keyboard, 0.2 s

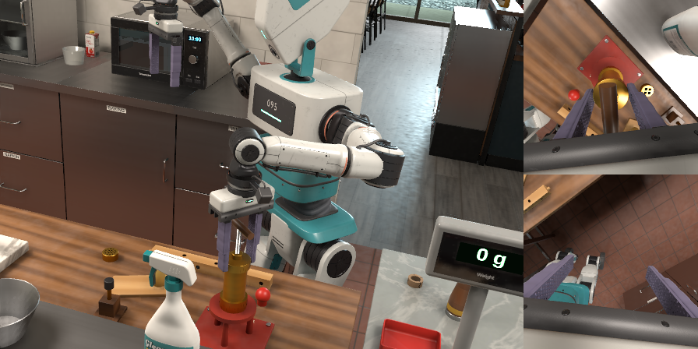R -241 481 1656, 0 100 0, -55 0 83, 128. L 9 683 1033, 0 100 0, -81 0 -59, 58. Camera 885, 4 42 91, 100 -9 0

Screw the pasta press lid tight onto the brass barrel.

L> e24 x10
